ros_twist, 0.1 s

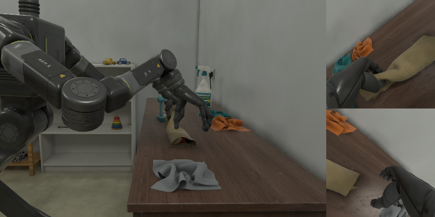R 559 -134 896, -4 0 -100, 100 -1 -4, 76, tips 15 2 124, 21 92 126, 4 92 125, -13 92 122, -27 90 109. L 528 147 844, -10 -8 -99, -99 1 10, 5, tips 15 -33 124, 21 -55 125, 4 -53 125, -13 -48 122, -27 -49 110. Base. Camera 429 -964 1108, 5 98 -18, 100 -4 1

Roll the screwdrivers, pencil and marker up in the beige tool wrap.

right_twist: {linear: {x: 0.000, y: 0.000, z: 0.000}, angular: {x: 0.00, y: 0.00, z: 0.00}}
right_gripper: {position: 0.076}
right_thumb: {thumb_x: 0.000, thumb_y: 0.000, thumb_z: 0.000}
right_index: {index_x: 0.000, index_y: 0.000, index_z: 0.000}
right_middle: {middle_x: 0.000, middle_y: 0.000, middle_z: 0.000}
right_ring: {ring_x: 0.000, ring_y: 0.000, ring_z: 0.000}
right_little: {little_x: 0.000, little_y: 0.000, little_z: 0.000}
left_twist: {linear: {x: 0.007, y: 0.002, z: -0.022}, angular: {x: -0.11, y: -0.04, z: 0.00}}
left_gripper: {position: 0.003}
left_thumb: {thumb_x: 0.000, thumb_y: 0.000, thumb_z: 0.000}
left_index: {index_x: 0.000, index_y: 0.000, index_z: 0.000}
left_middle: {middle_x: 0.000, middle_y: 0.000, middle_z: 0.000}
left_ring: {ring_x: 0.000, ring_y: 0.000, ring_z: 0.000}
left_little: {little_x: 0.000, little_y: 0.000, little_z: 0.000}
cmd_vel: {linear: {x: 0.000, y: 0.000}, angular: {z: 0.00}}
